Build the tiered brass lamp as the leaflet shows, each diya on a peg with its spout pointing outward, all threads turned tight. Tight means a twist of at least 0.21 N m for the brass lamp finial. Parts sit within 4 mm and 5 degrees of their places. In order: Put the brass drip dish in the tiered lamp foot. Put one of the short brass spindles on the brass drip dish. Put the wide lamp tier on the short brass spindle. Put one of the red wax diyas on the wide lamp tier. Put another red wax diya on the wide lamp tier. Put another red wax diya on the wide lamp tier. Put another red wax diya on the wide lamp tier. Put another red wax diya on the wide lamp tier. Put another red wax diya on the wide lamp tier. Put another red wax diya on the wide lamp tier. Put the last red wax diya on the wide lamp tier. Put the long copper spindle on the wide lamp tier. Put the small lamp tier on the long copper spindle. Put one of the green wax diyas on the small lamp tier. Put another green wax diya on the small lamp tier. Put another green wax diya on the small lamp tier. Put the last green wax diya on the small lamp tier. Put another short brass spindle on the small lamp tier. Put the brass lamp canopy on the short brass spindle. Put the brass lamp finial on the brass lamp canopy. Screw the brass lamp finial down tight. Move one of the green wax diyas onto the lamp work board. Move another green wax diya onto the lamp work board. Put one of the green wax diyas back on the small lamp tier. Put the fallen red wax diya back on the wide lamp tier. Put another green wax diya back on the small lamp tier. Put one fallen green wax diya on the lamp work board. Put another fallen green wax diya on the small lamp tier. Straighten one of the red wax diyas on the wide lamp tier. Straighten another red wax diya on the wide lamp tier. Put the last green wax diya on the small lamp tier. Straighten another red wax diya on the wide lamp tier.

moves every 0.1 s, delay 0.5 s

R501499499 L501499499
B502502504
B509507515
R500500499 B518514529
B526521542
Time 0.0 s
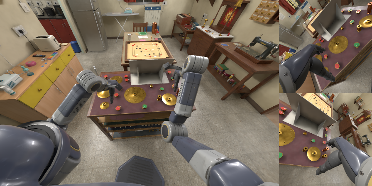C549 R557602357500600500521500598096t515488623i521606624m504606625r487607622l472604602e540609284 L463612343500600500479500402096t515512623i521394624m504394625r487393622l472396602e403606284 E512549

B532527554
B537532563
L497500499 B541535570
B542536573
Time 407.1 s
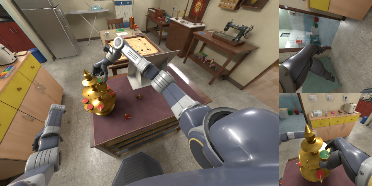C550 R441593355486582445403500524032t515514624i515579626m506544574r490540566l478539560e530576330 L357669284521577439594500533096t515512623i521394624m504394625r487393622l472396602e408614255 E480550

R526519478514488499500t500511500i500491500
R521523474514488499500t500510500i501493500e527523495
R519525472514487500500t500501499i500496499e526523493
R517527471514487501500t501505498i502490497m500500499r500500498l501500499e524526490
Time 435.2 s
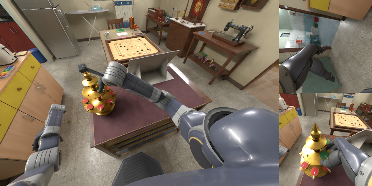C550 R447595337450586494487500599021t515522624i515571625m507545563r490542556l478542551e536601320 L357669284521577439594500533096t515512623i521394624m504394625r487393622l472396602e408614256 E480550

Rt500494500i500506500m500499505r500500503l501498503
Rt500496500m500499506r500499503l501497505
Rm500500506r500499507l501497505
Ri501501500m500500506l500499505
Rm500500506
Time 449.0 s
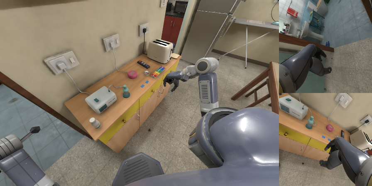C550 R548608352493600495435500576026t515519624i515575625m507544575r490540566l478539560e587614288 L356639255494594466598500483026t515482625i515425625m506457574r490460566l478461559e431632221 E480550

R500515499e501516502 L500515499e498517500
R500518499e500519501 L500519500e500519500
R500522499e499522499 L501523499e502521500
R500526499e498524497 L501526499e504521500
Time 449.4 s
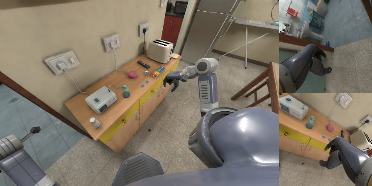C550 R548609352493600495435500576026t515519624i515575625m507544575r490540566l478539560e587614288 L356639255494594466598500483026t515482625i515425625m506457574r490460566l478461559e432632221 E480550

R501523499e499523498 L500523499e502521500
R501521499e499521500 L500521499e500521500
R500520499e500520501 L500520499e499521500
R500520499e500521501 L500521499e499521500
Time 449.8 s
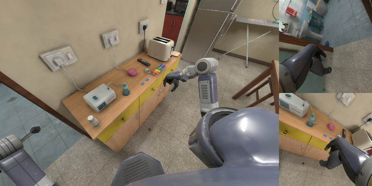C550 R548609352493600495435500576026t515519624i515575625m507544575r490540566l478539560e587615288 L356639255494594466598500483026t515482625i515425625m506457574r490460566l478461559e432632221 E480550

R500520499e500521501 L500521499e499521500
R500521499e500521500 L500521499e500521500
R500520499e500520500 L500520500e499520501
R500518499e500519501 L500519500e498520501
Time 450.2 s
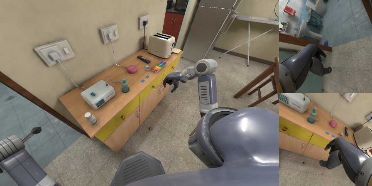C550 R548610352493600495435500576026t515519624i515575625m507544575r490540566l478539560e586614287 L356640255494594466598500483026t515482625i515425625m506457574r490460566l478461559e433631221 E480550

R500519499e500520501 L500520499e499520500
R500520499e500520501 L500520499e499520500
R500519499e501520501 L500519499e499520500
R500520499e500520500 L500520499e499520500
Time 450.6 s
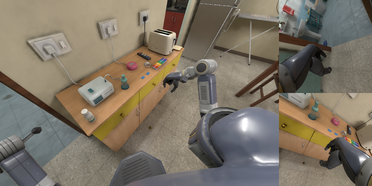C550 R548610352493600495435500576026t515519624i515575625m507544575r490540566l478539560e586614287 L356641255494594466598500483026t515482625i515425625m506457574r490460566l478461559e433631221 E480550

R500519499e500520500 L500519499e500520500
R500520499e500520500 L500520499e500520501
R500519499e500520501 L500519499e499520500
R501519499e500520501 L500520499e499520500
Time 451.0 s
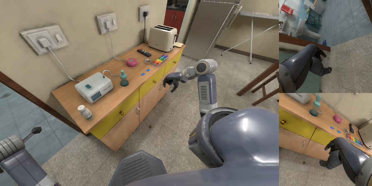C550 R548610352493600495435500576026t515519624i515575625m507544575r490540566l478539560e586614287 L356640255494594466598500483026t515482625i515425625m506457574r490460566l478461559e433631221 E480550

R500519499e500520501 L500520499e499520500
R500521499e500521500 L500521500e500521500
R500521500e500521500 L500521500e500521500
R500520500e500520500 L500520499e500521500
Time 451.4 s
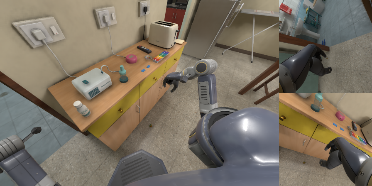C550 R548610352493600495435500576026t515519624i515575625m507544575r490540566l478539560e586614287 L356640255494594466598500483026t515482625i515425625m506457574r490460566l478461559e433631221 E480550

R500518499e501519501 L501519499e499520500
R500519499e500520501 L501519499e499520500
R501519499e500520501 L500519499e499520500
R500518499e501519502 L500518499e498520501
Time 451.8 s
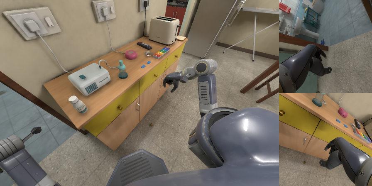C550 R548610352493600495435500576026t515519624i515575625m507544575r490540566l478539560e586614287 L356640255494594466598500483026t515482625i515425625m506457574r490460566l478461559e432631221 E480550

R500513499e503516504 L500514500e495519501
R500509499e502511503 L500509500e496513501
R500505499e500506501 L500505499e498506500
hold
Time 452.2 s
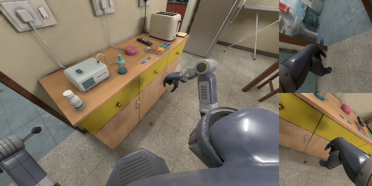C550 R548610352493600495435500576026t515519624i515575625m507544575r490540566l478539560e586614288 L356640255494594466598500483026t515482625i515425625m506457574r490460566l478461559e432631221 E480550

R500500499
L500500500
hold
hold
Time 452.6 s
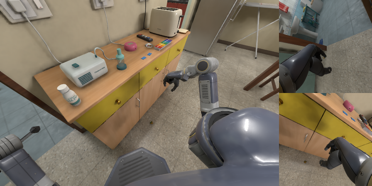C550 R548608352493600495436500576026t515519624i515575625m507544575r490540566l478539560e587614289 L356638255494594466598500483026t515482625i515425625m506457574r490460566l478461559e431632221 E480550

R500501499 L500501499
R500504499e500504500 L500504499e501504500
R500508500e500508500 L500509499e500509500
R500512500e500513501 L500513500e500513500
R500516499e500517501 L500516499e500517500
R500520499e500521500 L500520499e501520500
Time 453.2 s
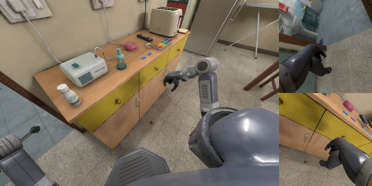C550 R548608352493600495435500576026t515519624i515575625m507544575r490540566l478539560e587614289 L356638255494594466598500483026t515482625i515425625m506457574r490460566l478461559e431632221 E480550

R500524499e499523498 L500524499e503521500
R501526499e498524497 L501526500e504521500
R501523499e499522499 L501523500e502521500
R500519500e500520501 L500520499e499521500
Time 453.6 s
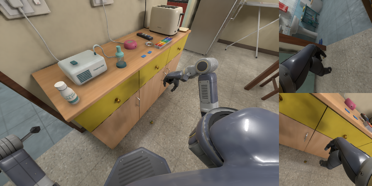C550 R548608352493600495435500576026t515519624i515575625m507544575r490540566l478539560e587613289 L356639255494594466598501483026t515482625i515425625m506457574r490460566l478461559e431631221 E480550

R500520500e500521501 L499521499e500521500
R500521499e499522500 L500522499e500521500
R500520499e500521500 L500520500e499521500
R500520499e501520500 L500520500e499520500
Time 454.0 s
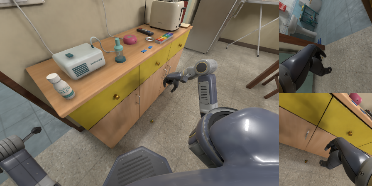C550 R548610352493600494435500576026t515519624i515575625m507544575r490540566l478539560e586614288 L356640255494594466598500483026t515482625i515425625m506457574r490460566l478461559e432631221 E480550

R500519499e501520501 L500519499e499520500
R500520499e500521500 L500521499e500521500
R500520500e500520501 L500520499e499521500
R500521500e500521500 L500521500e500521500
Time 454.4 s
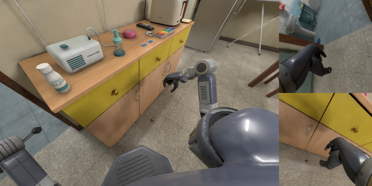C550 R548610352493600495435500576026t515519624i515575625m507544575r490540566l478539560e586614288 L356640255494594466598500483026t515482625i515425625m506457574r490460566l478461559e433631221 E480550

R500520499e500520501 L500520500e499521500
R500520499e500521500 L500521500e500521500
R500521500e499521500 L500521499e501521500
R500520500e500520500 L500520499e500520500
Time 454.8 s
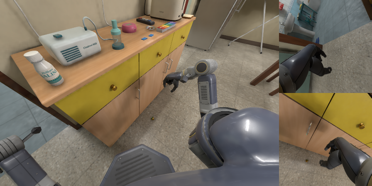C550 R548610352493600495435500576026t515519624i515575625m507544575r490540566l478539560e586614288 L356640255494594466598500483026t515482625i515425625m506457574r490460566l478461559e432631221 E480550

R500519499e500520500 L500520499e500520500
R500519499e500520500 L500520500e500520500
R500520499e500520500 L500520500e500520500
R500519500e500520501 L500519500e499520500
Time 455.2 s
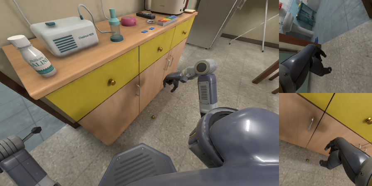C550 R548610352493600495435500576026t515519624i515575625m507544575r490540566l478539560e586614288 L356640255494594466598500483026t515482625i515425625m506457574r490460566l478461559e432631221 E480550

R500519500e500520501 L500519499e499520500
R500519499e500520501 L500519499e500520500
R501519499e500520500 L500520500e500520500
R501519499e500520500 L500520500e500520500
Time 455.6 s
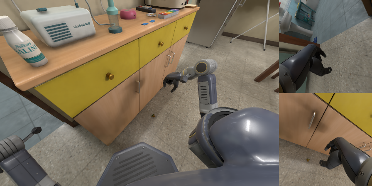C550 R547610352493600495435500576026t515519624i515575625m507544575r490540566l478539560e586614288 L356641255494594466598500483026t515482625i515425625m506457574r490460566l478461559e433631221 E480550

R500519500e501520501 L500519499e499520500
R500517500e502518503 L500516499e497520500
R500512500e502515504 L500512500e495518500
R500507499e501510503 L501508500e497511500
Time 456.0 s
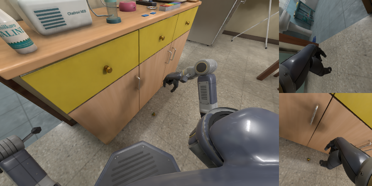C550 R548610352493600495435500576026t515519624i515575625m507544575r490540566l478539560e586614288 L356640255494594466598500483026t515482625i515425625m506457574r490460566l478461559e432631221 E480550

R500503499e500504500 L501504500e500505500
hold
hold
hold
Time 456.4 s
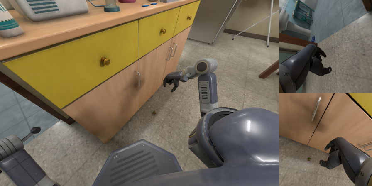C550 R548609352493600495435500576026t515519624i515575625m507544575r490540566l478539560e587614288 L356639255494594466598501483026t515482625i515425625m506457574r490460566l478461559e432631221 E480550

R499513501502499500500t500501500i500499500
R497526502505497500500
R496538502507496500500
R496545503509495499500
R496550503510494499500
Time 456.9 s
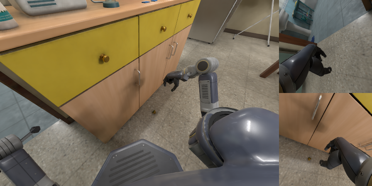C550 R548608352493600495435500576026t515519624i515575625m507544575r490540566l478539560e587614289 L356638255494594466598500483026t515482625i515425625m506457574r490460566l478461559e431632222 E480550

R495551503510494500500
R495551504509495500500
R496550504510495500500
R496550504510495500500
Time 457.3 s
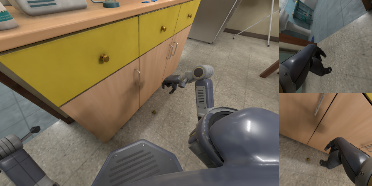C550 R546621353493600502432494573025t515519624i515574625m507544575r490540566l478539560e578624278 L356639255494594466598500483026t515482625i515425625m506457574r490460566l478461559e431632222 E480550

R496550504510496501500
R496551504509496501500
R496551503509496501500
R496550504509496501500
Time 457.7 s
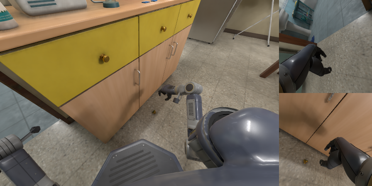C550 R545640355493599514427486567025t515519624i515574625m507544575r490540566l478539560e566631267 L356639255494594466598500483026t515482625i515425625m506457574r490460566l478461559e431632222 E480550

R497549504508496501500
R497545504506497501500
R498539504504499501500e512499504
R498536504503499500500
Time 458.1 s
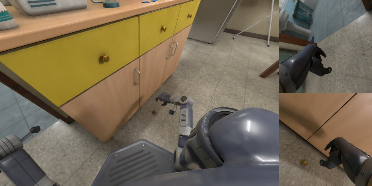C550 R543662358490596527423476559025t515519624i515574625m507544575r490540566l478539560e553634259 L356639255494594466598500483026t515482625i515425625m506457574r490460566l478461559e431632222 E480550

R499534504
R498530504
R499524504501500500500
R499514502
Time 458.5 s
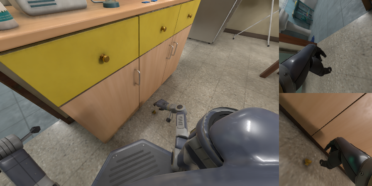C550 R541684360486592537421468552024t515519624i515574625m507544575r490540566l478539560e551634258 L356639255494594466598500483026t515482625i515425625m506457574r490460566l478461559e431632222 E480550

hold
hold
hold
R500507501
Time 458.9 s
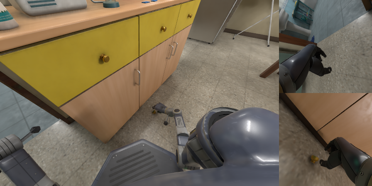C550 R540699362486591539420467550024t515519624i515574625m507544575r490540566l478539560e557633262 L356639255494594466598500483026t515482625i515425625m506457574r490460566l478461559e431632222 E480550

R500514502500499501500
R501516503
R501514503
R500512502
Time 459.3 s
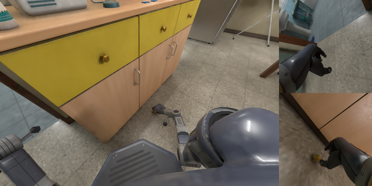C550 R540702362486591539420466550024t515519624i515574625m507544575r490540566l478539560e559633264 L356639255494594466598500483026t515482625i515425625m506457574r490460566l478461559e431632222 E480550

R499509501
R499508501
R500507500
R500504500
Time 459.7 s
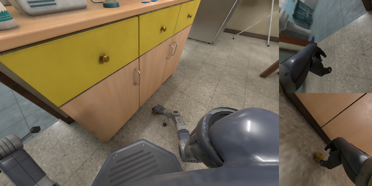C550 R540709363485591539420466549024t515519624i515574625m507544575r490540566l478539560e562631269 L356639255494594466598500483026t515482625i515425625m506457574r490460566l478461559e431632222 E480550

hold
hold
Rt500504500i500496500
Rt500505500
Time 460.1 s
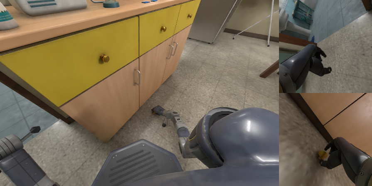C550 R540713364485591539420466549024t515519624i515574625m507544575r490540566l478539560e562631272 L356639255494594466598500483026t515482625i515425625m506457574r490460566l478461559e431632222 E480550

Rt500505500i500496500
Rt500505500i500496500
Rt500504500i500496500
Rt500504500i500496500
Rt500505500i500495500
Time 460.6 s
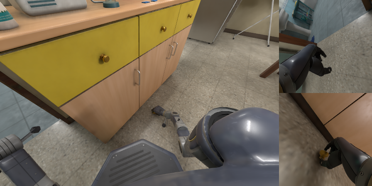C550 R539713364485591539420466549022t515521625i515572625m507544575r490540566l478539560e562631273 L356639255494594466598500483026t515482625i515425625m506457574r490460566l478461559e431632222 E480550

Rt499500500i500498500
Rt500505499i500495499m500500499
Rt501510497i501490497m500500497r500500497l501500498
Rt502516496i502487496
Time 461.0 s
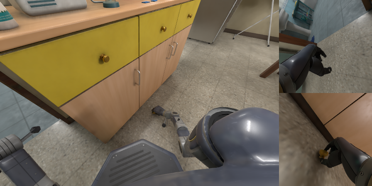C550 R539713364485591539420466549014t515526625i516568625m507544575r490540566l478539560e562631272 L356639255494594466598500483026t515482625i515425625m506457574r490460566l478461559e431632222 E480550

Rt501514496i502487496m500500497r500500497l501501497
Rt501515496i502486496m500500497r500500497l501500497
Rm500500497r500500497
Rm500500497r500500497l500500498
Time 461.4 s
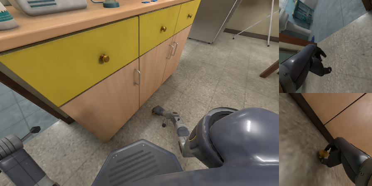C550 R539713364485591539420466549013t515527625i515566626m507544574r490540566l478539560e562631272 L356639255494594466598500483026t515482625i515425625m506457574r490460566l478461559e431632222 E480550

Rm500500497r500500497l500500498
hold
R500498500m500500497r500501497l500501498
R500494500
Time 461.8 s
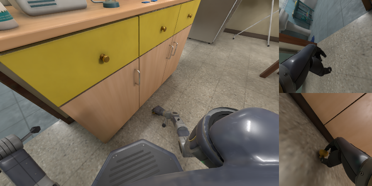C550 R539713364485591539420466549011t515529624i516566625m507544570r490540562l479539556e562631272 L356639255494594466598500483026t515482625i515425625m506457574r490460566l478461559e431632222 E480550

R500490500m500500497l500501498
R500485500
R500487500m500501498r499501499l500501499
R500493500
